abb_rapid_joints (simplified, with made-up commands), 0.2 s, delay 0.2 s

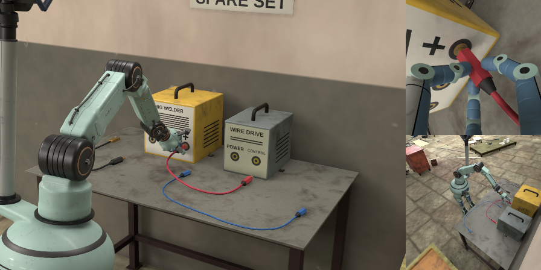R joints -18 51 83 35 -16 151, 731 205 84, 79 11 -60, -60 -7 -80, 18, tips 0 -11 141, 17 10 145, -17 11 145. Torso joints 285. Camera -904 -1107 840, 77 56 -32, 59 -80 2
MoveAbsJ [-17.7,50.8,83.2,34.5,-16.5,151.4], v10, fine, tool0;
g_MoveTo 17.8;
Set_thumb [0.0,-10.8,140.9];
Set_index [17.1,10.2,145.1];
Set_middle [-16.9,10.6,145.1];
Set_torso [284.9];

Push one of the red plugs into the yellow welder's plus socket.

MoveAbsJ [-17.4,53.0,78.2,40.2,-13.9,145.3], v150, fine, tool0;
g_MoveTo 2.8;
Set_thumb [0.0,5.8,130.3];
Set_index [-13.6,-6.5,123.2];
Set_middle [14.1,-4.4,124.1];
